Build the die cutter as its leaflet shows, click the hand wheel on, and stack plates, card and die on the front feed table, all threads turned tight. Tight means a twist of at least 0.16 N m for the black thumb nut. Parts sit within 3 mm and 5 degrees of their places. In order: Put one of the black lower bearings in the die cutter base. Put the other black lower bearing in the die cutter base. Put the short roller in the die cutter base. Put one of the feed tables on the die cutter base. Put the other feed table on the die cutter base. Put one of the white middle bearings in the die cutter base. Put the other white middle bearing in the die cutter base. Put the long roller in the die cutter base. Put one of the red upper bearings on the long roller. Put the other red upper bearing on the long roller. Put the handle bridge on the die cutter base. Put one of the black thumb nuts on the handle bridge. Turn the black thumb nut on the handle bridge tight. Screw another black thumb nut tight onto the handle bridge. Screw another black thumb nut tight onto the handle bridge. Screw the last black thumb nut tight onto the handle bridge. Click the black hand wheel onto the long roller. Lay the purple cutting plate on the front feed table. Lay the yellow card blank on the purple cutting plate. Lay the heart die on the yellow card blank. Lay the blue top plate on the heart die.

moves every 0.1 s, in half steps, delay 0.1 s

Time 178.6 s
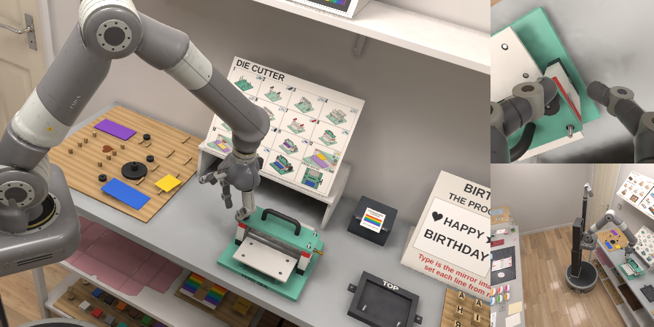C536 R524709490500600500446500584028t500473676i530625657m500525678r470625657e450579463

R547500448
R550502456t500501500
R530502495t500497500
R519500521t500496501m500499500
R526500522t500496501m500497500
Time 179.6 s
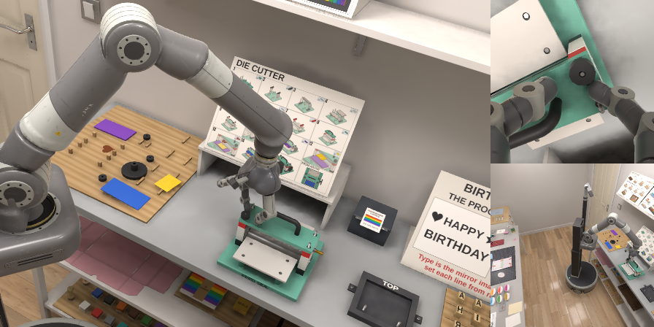C536 R535709491500600501445499584028t500473676i530625657m500524678r470625657e458584464

R477498501m500501500
R480500481
R474500478
R468500487t500504499
R467502497
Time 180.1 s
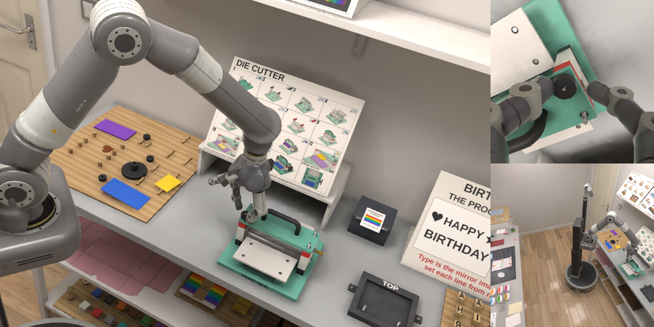C536 R529709488501600500445500584033t500469677i530625657m500525678r470625657e454581462

R490502482t500506498
R520500456t500507498e508504491
R531500464t500503499
R523502499t500499500
R519500521
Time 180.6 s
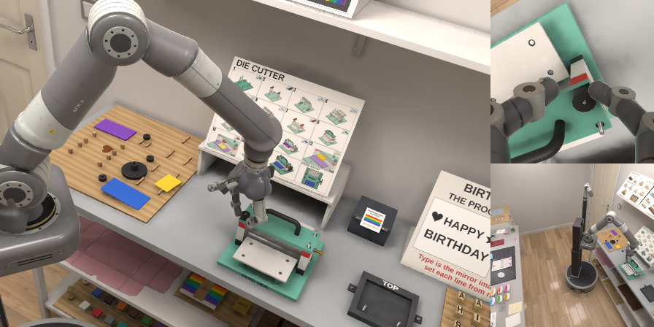C536 R531709483500600501445499584031t500474675i530625657m500528678r470625657e455581461

R526500522
R530500512m500496499
R530500503m500494499
R509500520
R480500544m500492498
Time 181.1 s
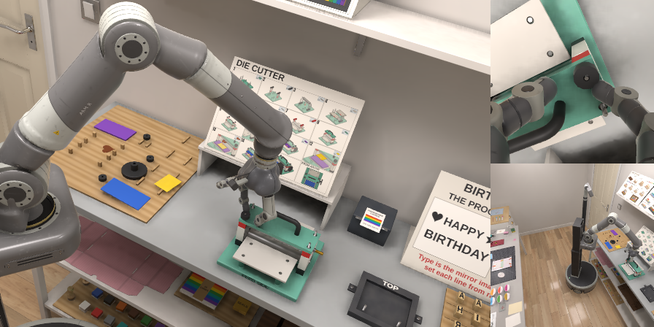C536 R536709489500600501445499584029t500472675i530625657m500525678r470625657e459584464

R469498536m500497499
R477498501m500501500
R481502479
R474502478t500503500
R467500488
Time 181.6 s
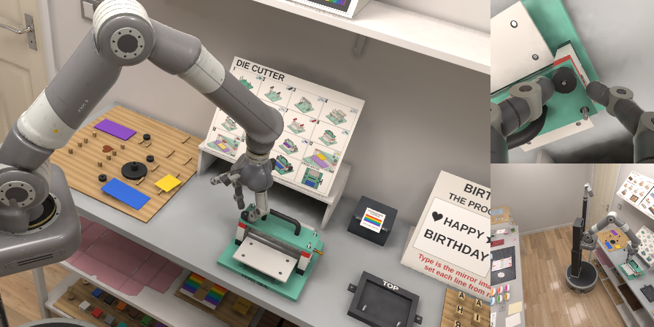C536 R530709489501600500445500584032t500469676i530625657m500525678r470625657e455581464

R466500495t500505499
R490500482t500506499
R519502457t500507499
R533500465t500504499
R523500499t500500499
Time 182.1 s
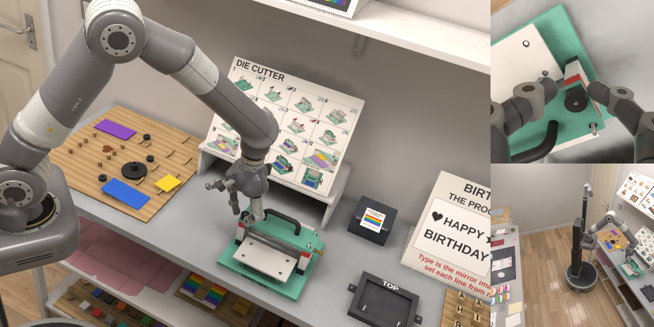C536 R531709482500600501445499584030t500474676i530625657m500527678r470625657e454581461

R519500521t500498500
R526500522
R533500512m500495499
R531500505
R508500521m500493499
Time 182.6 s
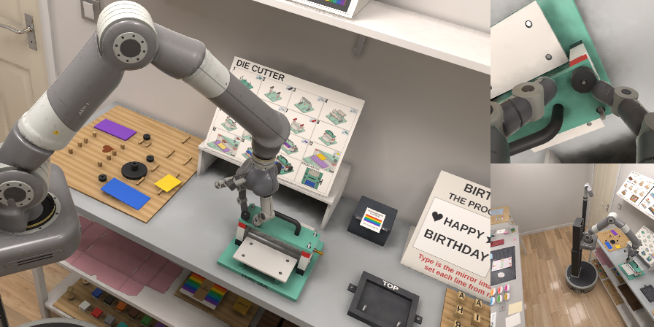C536 R537709487500600501445499584034t500472676i530625657m500530679r470625657e459584463

R477500545m500492498
R467498535m500498500
R477498501m500501500
R481502479
R475502477t500504499m500502500
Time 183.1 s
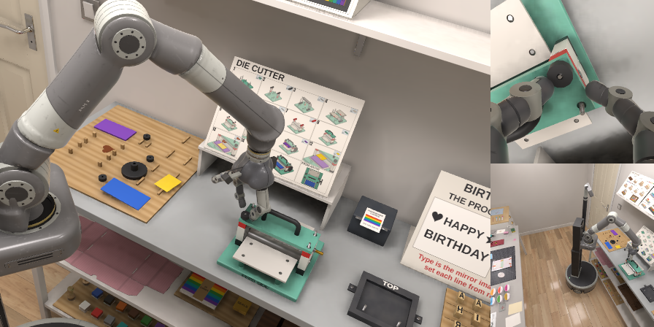C536 R532709490501600500445500584032t500469676i530625657m500524678r470625657e456582464

R477500478
R487500476t500505499
R505502486500468500500t500505499
R520502502500426500500m500499500
R519502509499436501500t500505500m500496500
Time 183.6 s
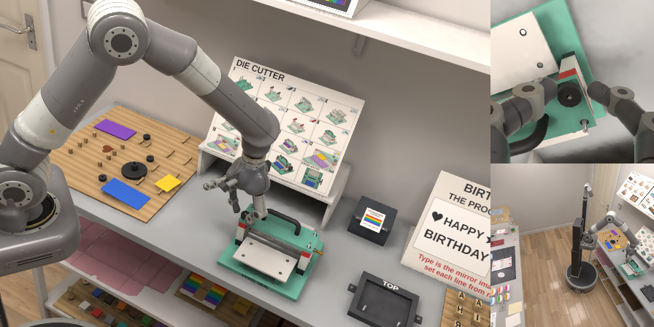C536 R531709487500600501424500565028t500474676i530625657m500525678r470625657e456582460

R506502505499472501500
Rt500504500m500496500
Rt500501500m500496500
R500500500t500499500m500496500
Rt500506498i500498501m500491497r500499501
Rt500517494i500495504m500476490r500495505
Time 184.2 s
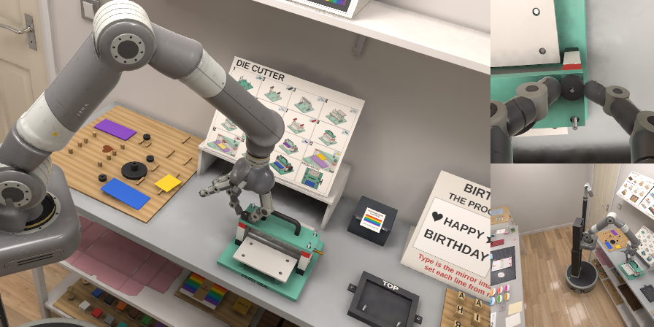C536 R532709487500600500417500555021t500476676i530624657m500521678r470625657e457582460

Rt500526489i500493506m500464481r500493506
Rt500527488i500492506m500462480r500492507
Rt500527488i500492506m500461479r500491507
Ri500492506r500493505
Rt500526488i500492505r500494504
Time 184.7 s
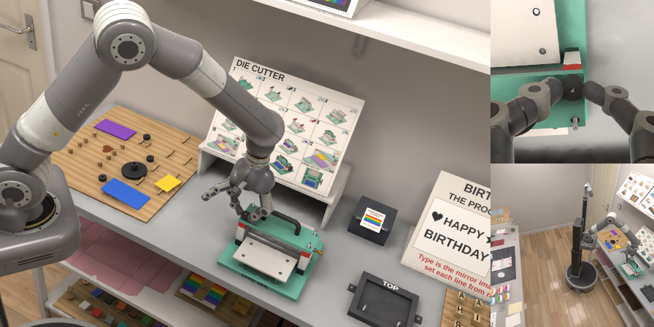C536 R532710487500600500417500555017t500479675i530613666m500520677r470612667e457582460

Ri500492505r500495503
Ri500492505r500495503
Ri500492505r500494503
R499498501i500492505r500494503
Ri500492504r500494503
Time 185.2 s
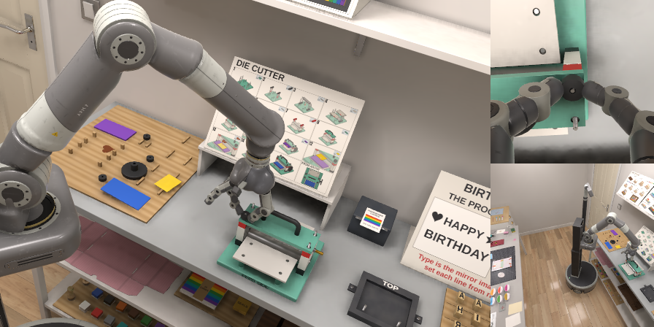C536 R532710487500600500417500555017t500479675i530600674m500519677r470603673e457582460

Rr500494503
hold
Ri500497501r500495502
R497498500500504500500
R497498500501514499500
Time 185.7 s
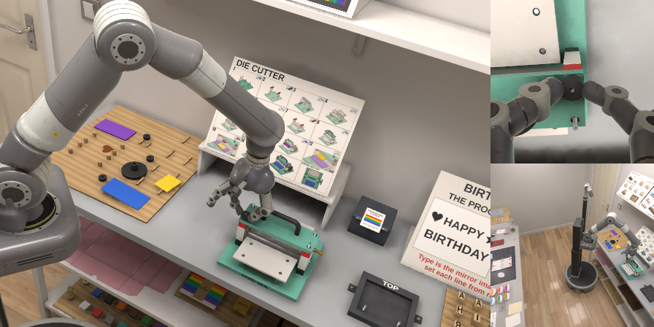C536 R532710487500600500418500558017t500479675i530594676m500519677r470596676e457582460

R499498501500522500500
R499498501500526500500
R499498501500526500500
R499498501500526500500
R499498501500526500500
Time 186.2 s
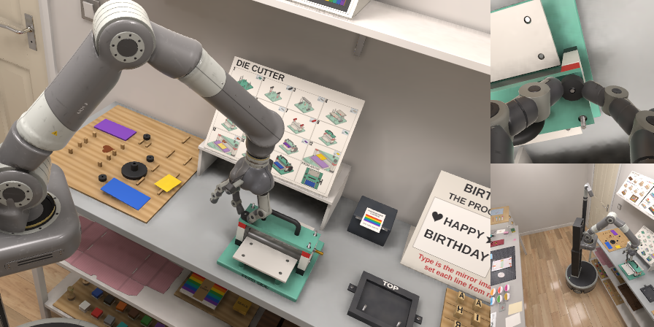C536 R532710487500600500432500573017t500479675i530594676m500519677r470595676e456582461

R499498501500526500500
R499498501500524500500
R499498501500518500500
R499498501500514500500
R499498501500512500500
